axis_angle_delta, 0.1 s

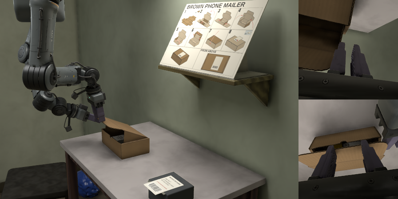R 216 -12 171, 17 5 -98, -25 97 0, 51. L 217 94 127, 86 23 -45, -27 96 -3, 16. Base. Camera 66 -1388 616, 26 93 -25, 96 -27 0

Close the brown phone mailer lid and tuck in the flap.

right position: -0.7 -0.3 -2.1; rotation: -0.97 0.18 0.14 0.4
left position: 1.1 2.4 0.6; rotation: -0.75 0.62 -0.23 11.4; gripper: 5.6
